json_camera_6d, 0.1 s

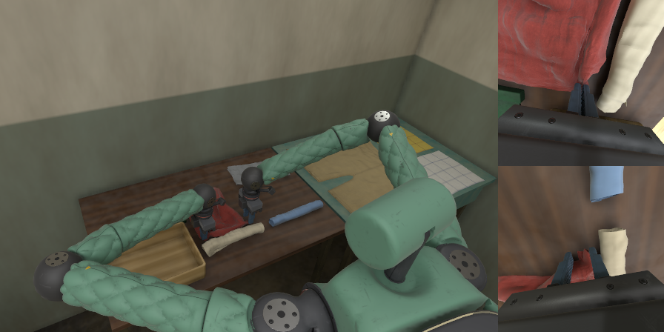R -2 209 1426, -8 78 62, 48 57 -66, 32. L -175 268 1350, -8 79 61, 48 57 -67, 3. Camera 1073, 7 -78 -62
{"right": {"position": [-0.002, 0.209, 1.426], "rotation": [0.872, -0.248, 0.422, 0.484, 0.572, -0.662], "gripper": 0.032}, "left": {"position": [-0.175, 0.268, 1.350], "rotation": [0.874, -0.244, 0.420, 0.480, 0.569, -0.668], "gripper": 0.003}}

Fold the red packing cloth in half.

{"right": {"position": [0.000, 0.200, 1.420], "rotation": [0.872, -0.248, 0.422, 0.483, 0.573, -0.662], "gripper": 0.032}, "left": {"position": [-0.174, 0.268, 1.349], "rotation": [0.874, -0.243, 0.420, 0.480, 0.570, -0.667], "gripper": 0.006}}
